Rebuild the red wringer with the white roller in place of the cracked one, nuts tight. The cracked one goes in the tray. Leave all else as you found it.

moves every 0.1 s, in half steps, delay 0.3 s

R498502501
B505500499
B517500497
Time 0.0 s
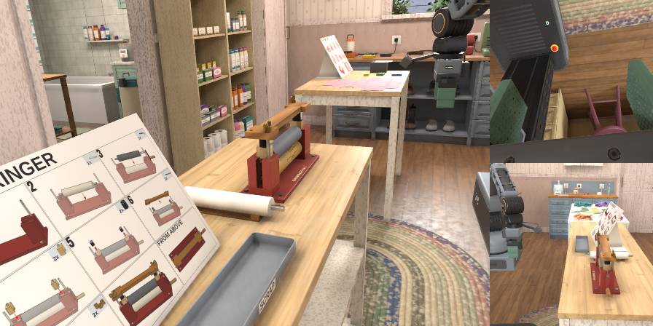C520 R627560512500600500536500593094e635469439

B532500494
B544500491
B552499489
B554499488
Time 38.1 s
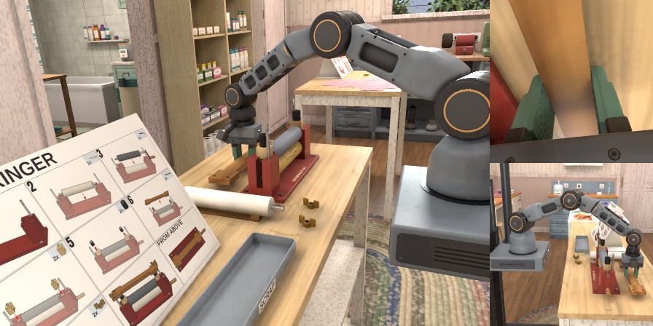C520 R495602532501600500408501540036e551513482

hold
hold
R499504503
hold
hold
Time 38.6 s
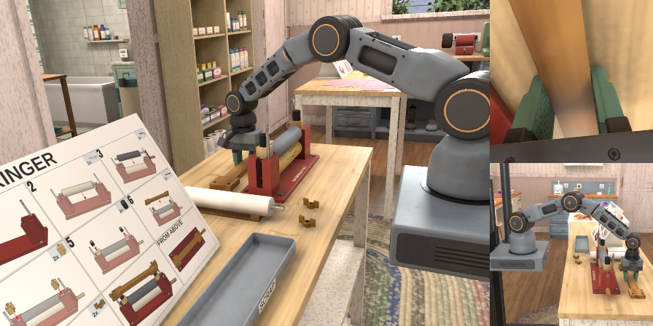C520 R495605532500600500409500540036e550515483

hold
R499502503
hold
hold
hold
hold
R499504503500500500515
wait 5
R500492500
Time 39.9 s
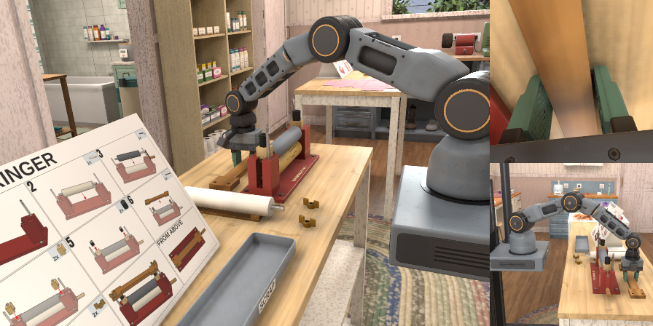C520 R495605532500600500409500540045e550515483

R500472500
R508448503
R521428508502500499500
R534416513505500498500
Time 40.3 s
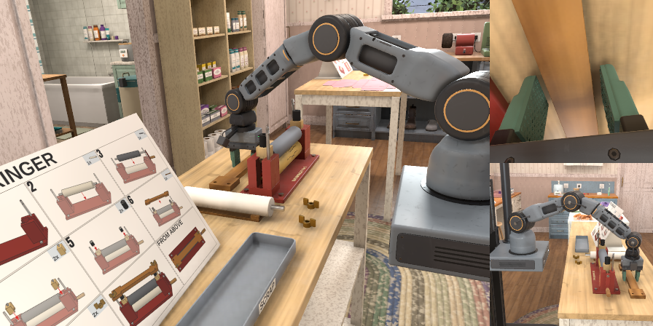C520 R495603532500600500409500540051e550515482

R545414513507500497500
R549416513507500497500
R548416514505500496500
R548416516505500496500
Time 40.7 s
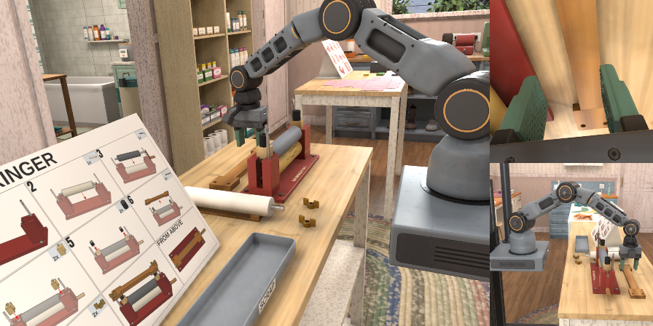C520 R501586533501600503409499540051e555504480

R550418515507500495500
R557426516508500494500
R570442520509500496500
R580468524511500495500
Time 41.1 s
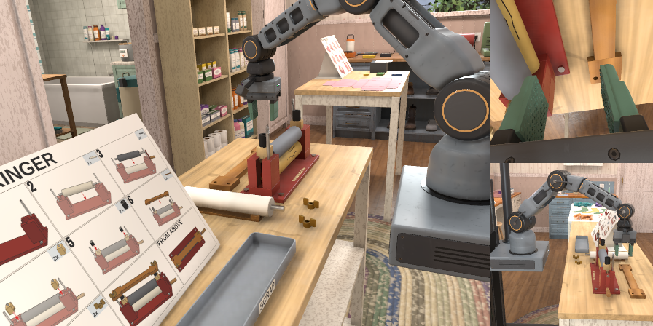C520 R512567536503600508409499540051e564491475

R585496524512500493500
R565522518508500494500
R530542509
R503542503
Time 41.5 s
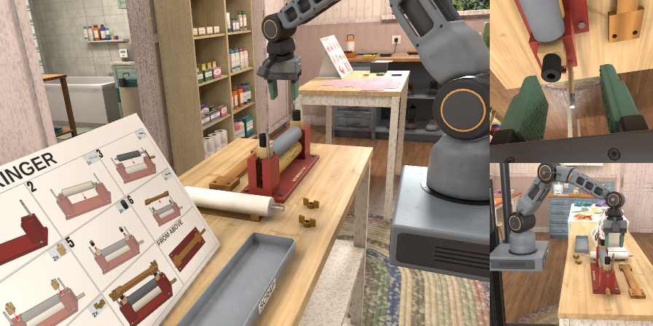C520 R528556540506598517409499541051e574482470

R496524502
hold
hold
R500520504
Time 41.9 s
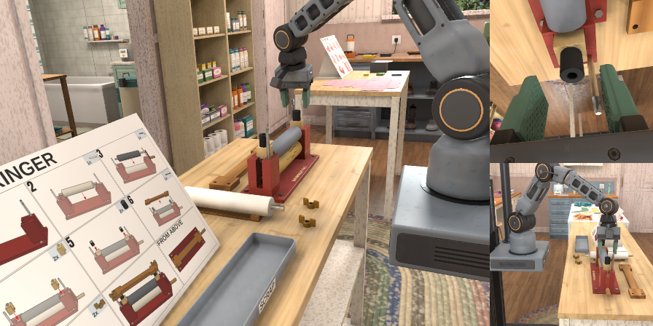C520 R534562541508598519409500540051e577481470

R500540504
R500552504
R499554503
R499546503
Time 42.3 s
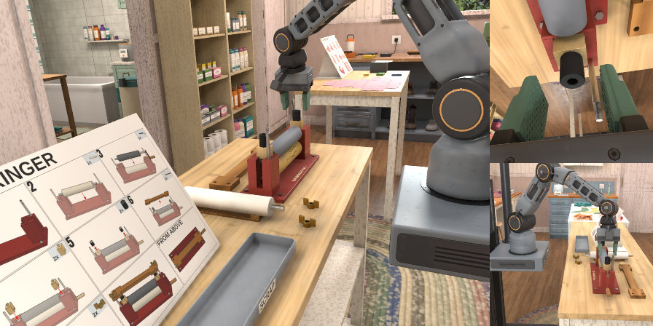C520 R534565541508598519409500540051e576481471

R499534503
R499520503
hold
hold
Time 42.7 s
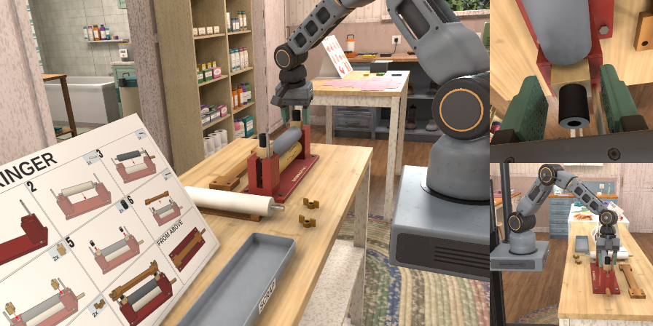C520 R534575541508598519409500541051e574484474

hold
R499502503500500500460
R499504503500500500460
R499504503500500500460
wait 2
R499504503500500500460
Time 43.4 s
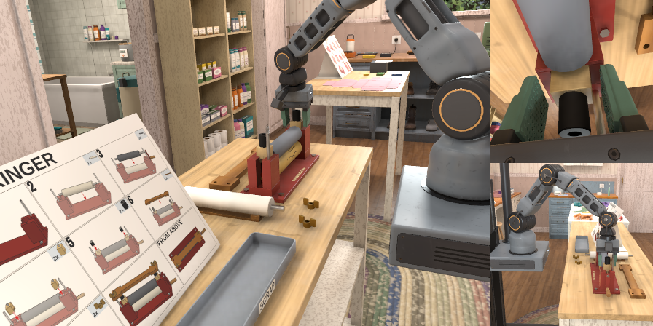C520 R534576541508598519409500540051e574485474

hold
hold
R499492503
R499472503
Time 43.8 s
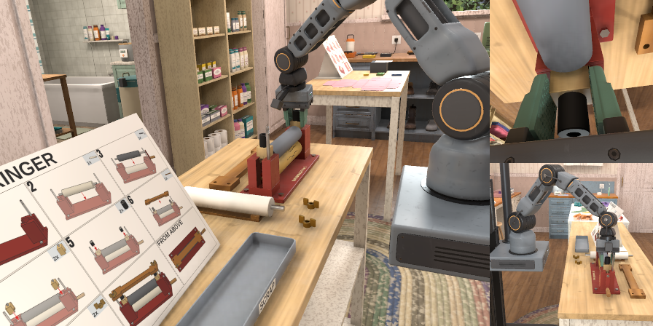C520 R534576541508598519409500540033e574485474

R499450503
R499432503
R499416503
R497404503
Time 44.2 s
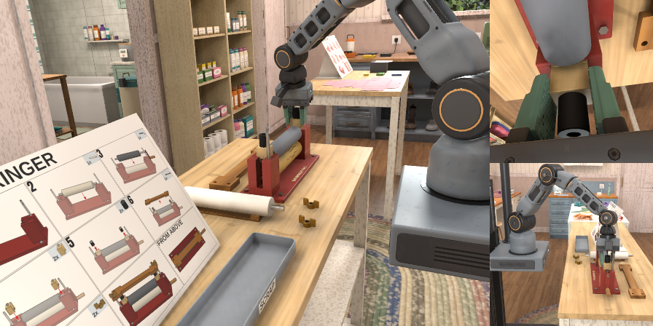C520 R534573541508598519409500540033e574484473

R503432488
R515494459
R525546437
R528568429
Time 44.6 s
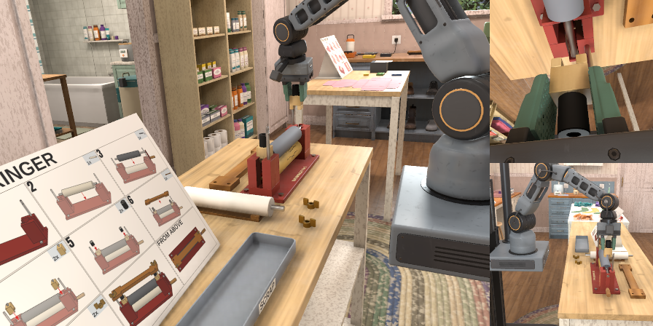C520 R534554541508598520409499540033e578479468

R528576429
R528578429
R527580427
R529578426
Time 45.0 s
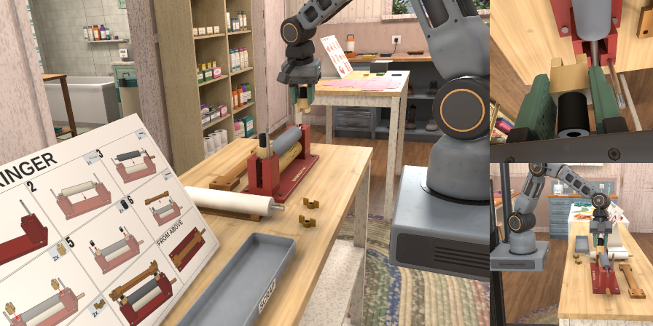C520 R539559529508598520409500540033e582474461

R527578427
R527578427
R523578442
R513574470
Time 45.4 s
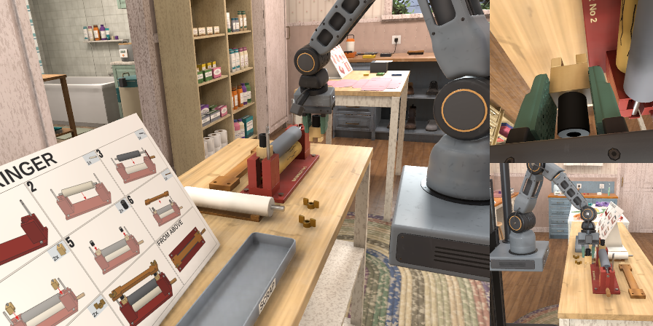C520 R545576513508598520409500540033e584473456

R505562491
R499542498
R498524501498500501500
hold
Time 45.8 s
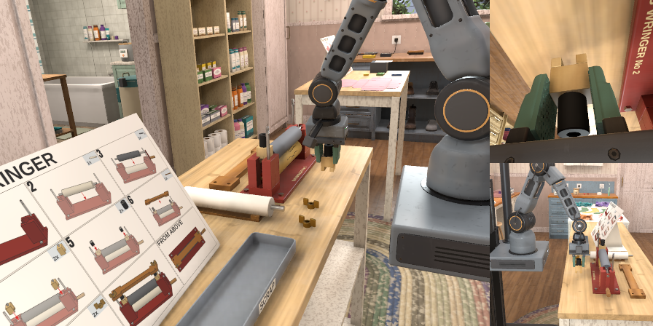C520 R550593500508598520409500540033e579475458

hold
hold
R499504503
hold
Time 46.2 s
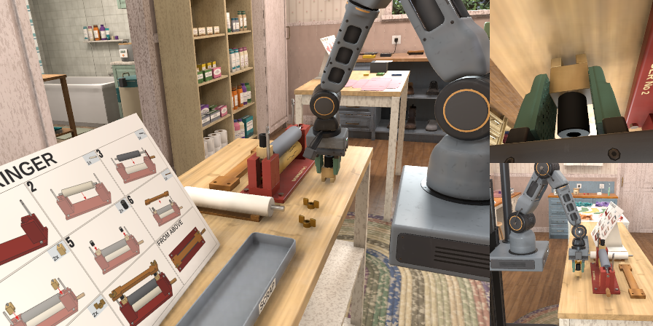C520 R550598500508598519409500541033e576477462

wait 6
R499504503500500500518
hold
hold
hold
R499502503
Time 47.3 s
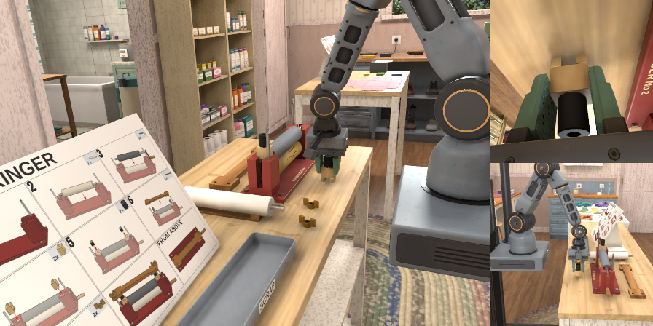C520 R550598500508598519409500541033e576477461

hold
R499496503
R499478503
R500454504
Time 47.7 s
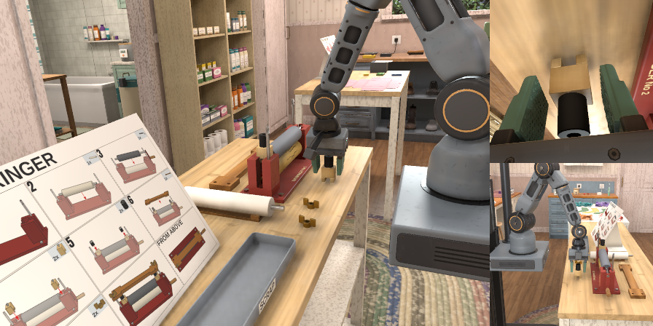C520 R550598500508598519409500541051e576477461

R497430503
R488418499498500501500
R465420489491500504500
R442428482485502505500
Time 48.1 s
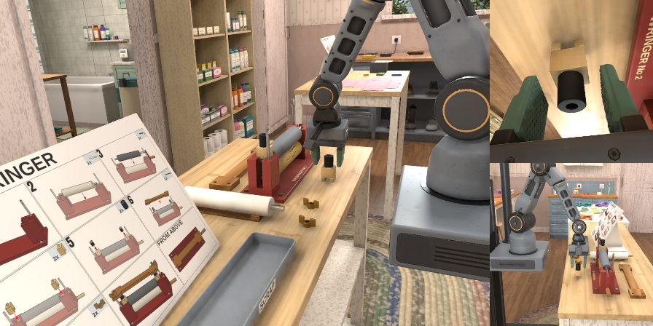C520 R550591500508598519409500541051e579475458

R434432479481500506500
R431432478482500508500
R430434476482500508500
R425438474480500509500
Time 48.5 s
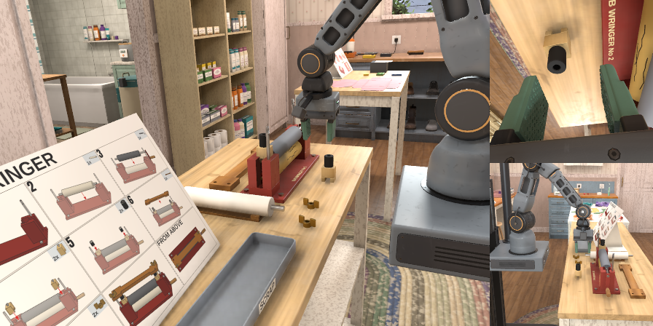C520 R541573497505599512409500541051e587470449

R419454470478500510500
R411472467476500510500
R411496467475500509500
R423518473477500508500
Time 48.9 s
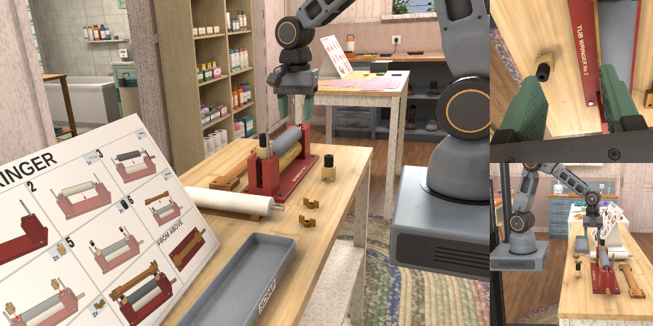C520 R526558490498600498409499541051e587470447

R454538485487502506500
R486546498
R499532503
R499514503
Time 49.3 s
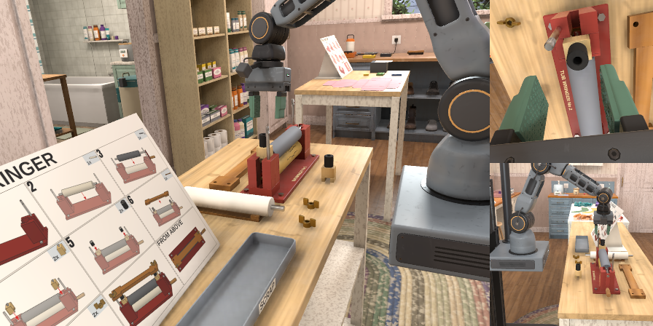C520 R509557483492598482409500541051e578473451

hold
hold
R499522503
R497540503
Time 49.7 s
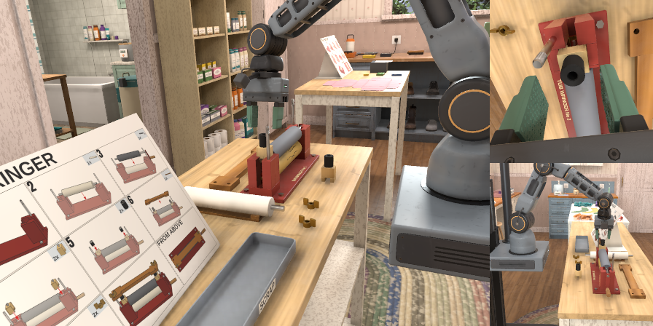C520 R508562483492598481409500541051e575474453

R497550503
R499552503
R499546503
R499536503
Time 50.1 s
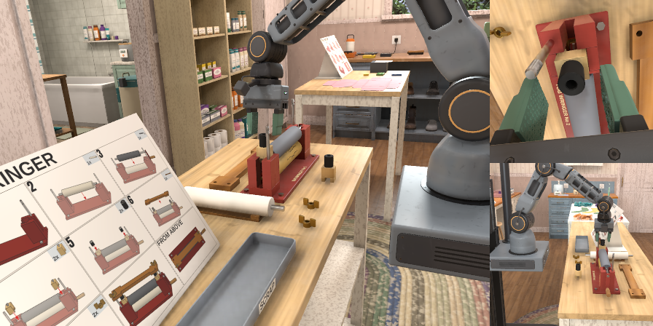C520 R508567483492598482409500541051e574475454

hold
R501508502
hold
hold
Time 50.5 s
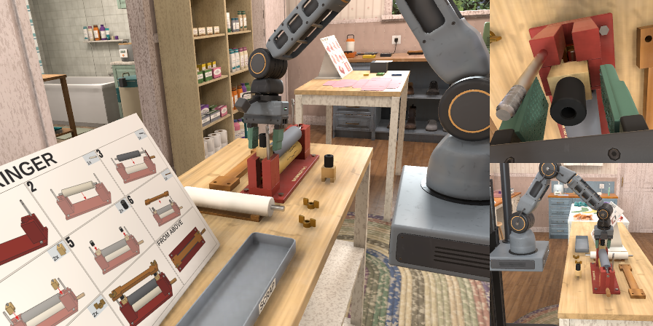C520 R508576483492598481409500541051e570478456

R499502503500498500460
R499502503500498500460
R499502503498500501460
R499504503498500501460
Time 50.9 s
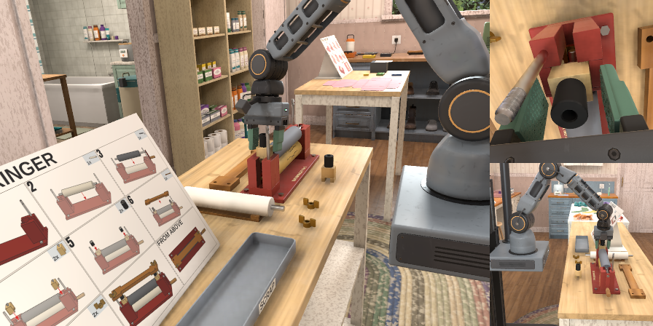C520 R508576483492598482409500541051e570478456

R499504503500500500463
R499504503
R499500503
R499484503
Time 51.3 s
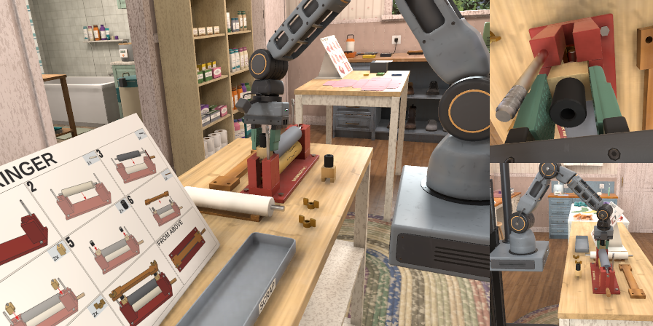C520 R508576483491598481409500541033e570478456

R499460503
R499438503
R497422503
R497408503
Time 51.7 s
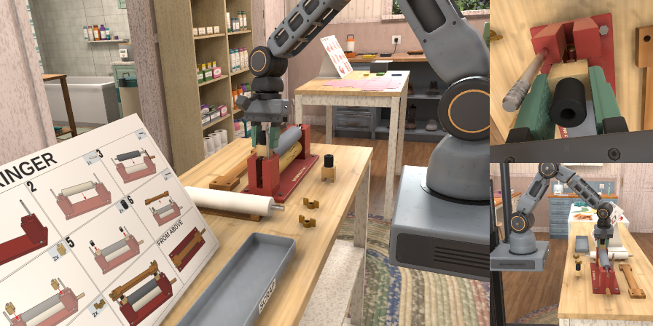C520 R508573483491598481409500541033e570478456

R505402502
R539422494
R572456486
R580512482
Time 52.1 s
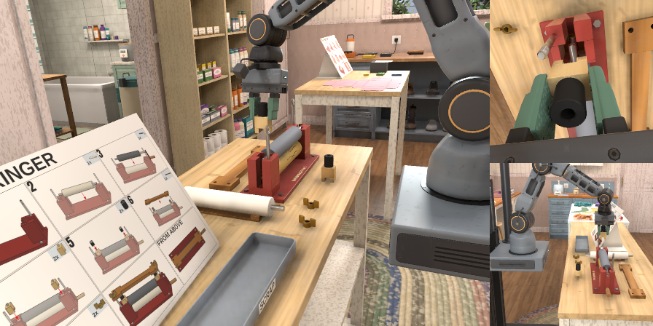C520 R508554483491598482409499541033e577474452

R571560486
R552590490
R541602493
R534608494
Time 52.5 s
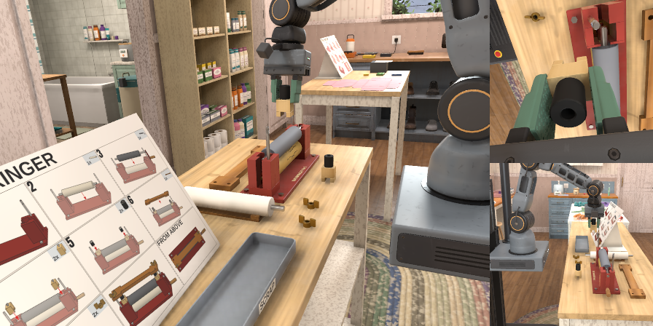C520 R523549480491598481409499541033e589469445

R534608494
R535606495
R533604494
R521594497
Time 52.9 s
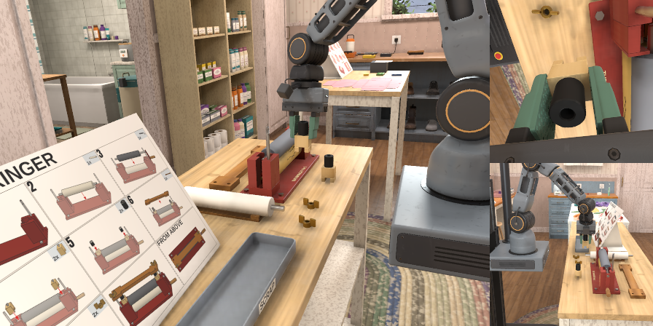C520 R531571478491598481409500541033e588469447

R511578500
R503554501
R501532502
R499516503
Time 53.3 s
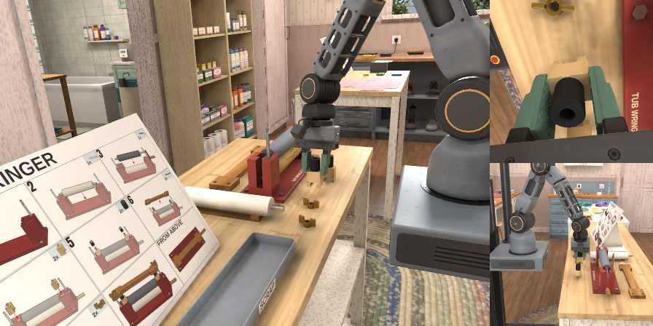C520 R537593476491598481409500541033e579474455

R499506503
hold
hold
R499502503
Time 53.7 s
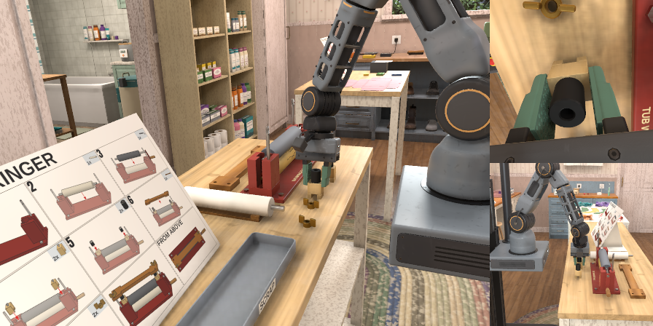C520 R537598476491598481409500541033e574477459

hold
hold
hold
R499504503500500500530
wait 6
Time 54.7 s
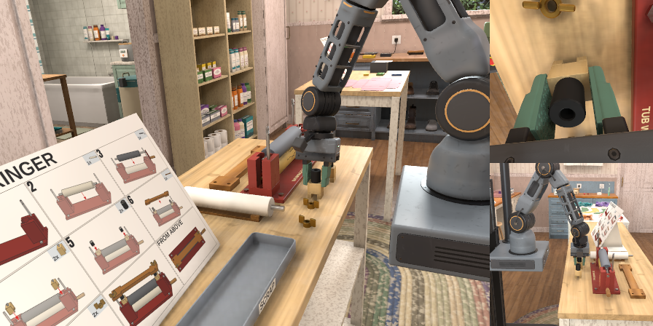C520 R537598476491598481409499541037e574477459

hold
R499494503
R499474503
R499450503
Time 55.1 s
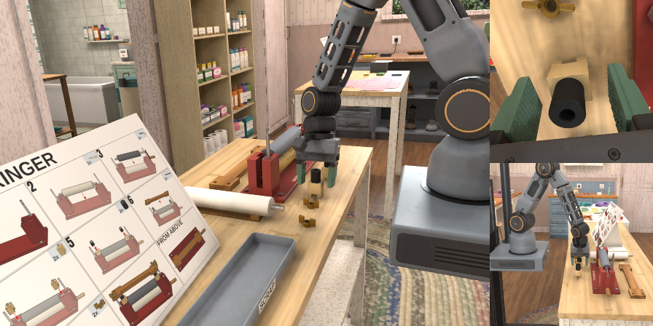C520 R537598476491598481409499541063e574477459

R497428508499500498500
R492416517501500497500
R487414530504500498500
R484414542504500498500
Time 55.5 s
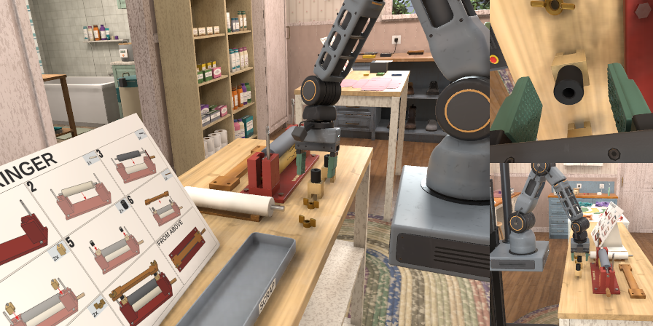C520 R537590477491598481409499541063e578474456

R482416549505500496500
R479426557507500495500
R473448573509500496500
R467472589511500495500
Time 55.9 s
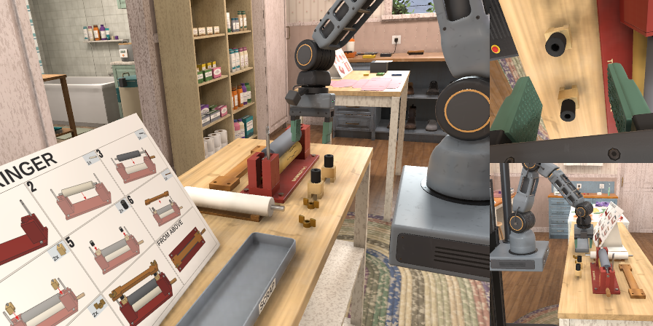C520 R535570483493598484409500541063e588470448

R464492597513500494500
R465504594513500494500
R467514589513500494500
R473526573509500496500
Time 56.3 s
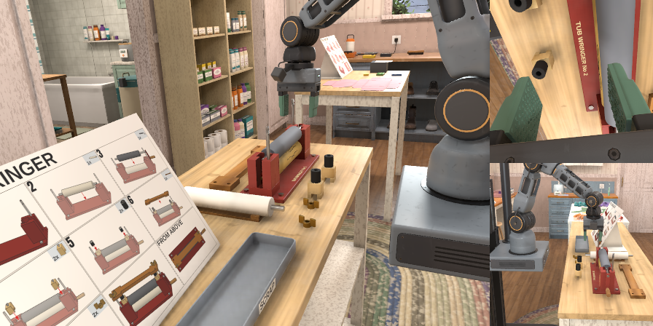C520 R529559499496600492409500541063e586471451

R485540540505500498500
R497544512
R498526501
R498510501
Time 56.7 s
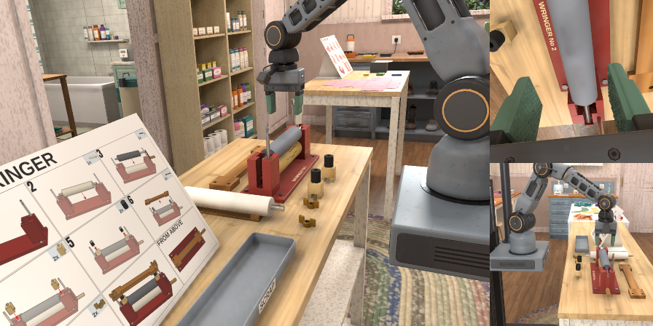C520 R523562516500600499409500541063e577477461

R499504503
hold
R499512503
R499534503
R497554503
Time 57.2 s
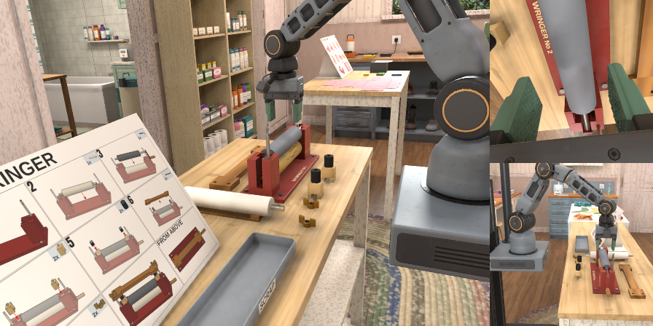C520 R523567516500600500409500541063e575478463

R498566505
R499566503
R501554502
R499536503
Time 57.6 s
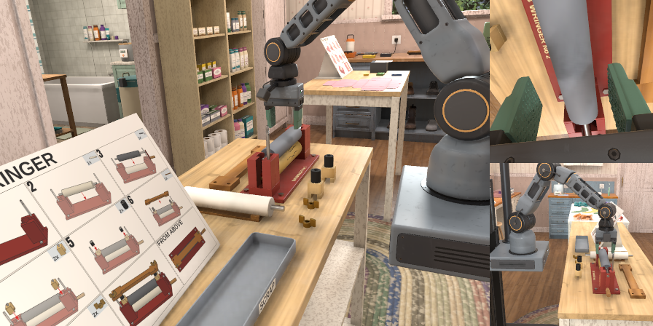C520 R523573516500600500409500541063e573480465

R499518503
hold
hold
hold
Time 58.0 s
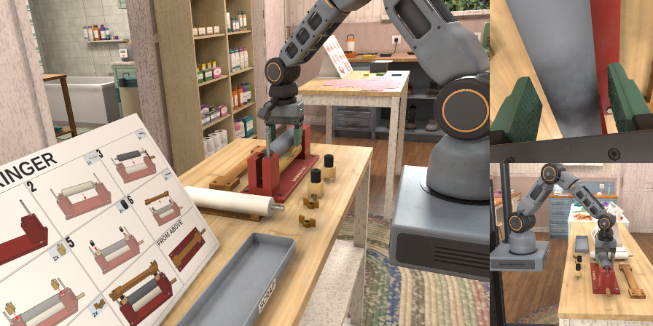C520 R523584516500600500409500541063e570484469

R499502503500500500460
R499502503500500500460
R499504503498500501460
hold
R499504503500500500460
R499502503500500500460
